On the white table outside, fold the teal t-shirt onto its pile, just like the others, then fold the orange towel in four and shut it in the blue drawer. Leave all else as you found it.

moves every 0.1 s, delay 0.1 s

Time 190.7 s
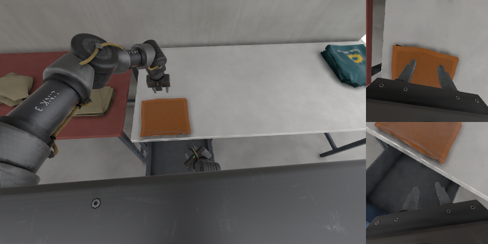C561 R512683309478580556571474565042e558636211 L472667390499598520600500505055e446567330

R498500508498505500500e495506518 L502504500
R494500517494510501500e477506526 L501510500501500500500
R492500514495508501500e485506526 L499509500e501511498
R495499507498504501500e505507521 L498504501
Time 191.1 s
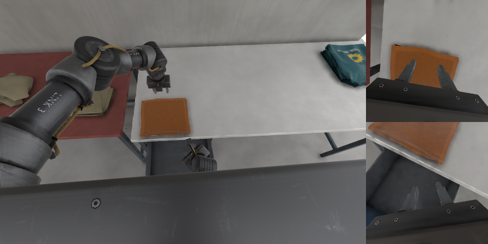C561 R510683313481581555576477560045e555639220 L472669390499598520600500505055e446569330

R500500501499501500500e514506517 L500501500
R499500506497504501500e498504519 L503504498
R494500514495509502500e476501523 L503509499501500501500
R492500514495508501500e480502523 L500509500
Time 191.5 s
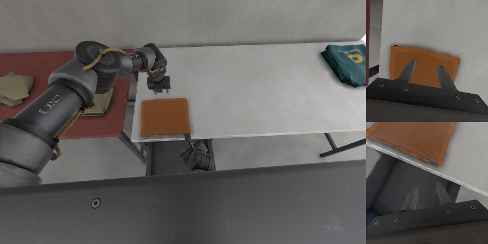C561 R509683315484583553579479557045e557641227 L472671390499598521600500505055e447571329

Re500503520
R499500502499501500503e513504518
R498500505498504501500e502503519 L501503499
R494501513496508501500e486500527 L503509499501500500500
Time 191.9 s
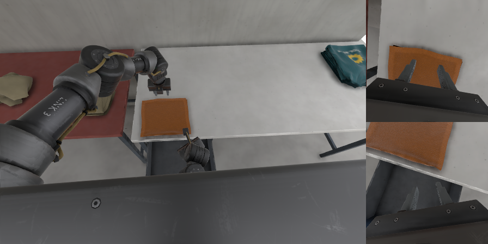C561 R508683319487585550584483552045e556643235 L473674390499598521600500506055e449573328

R491501513495507501500e493501534 L501510499
R494500507e514503537
Re528503538
Re530500540
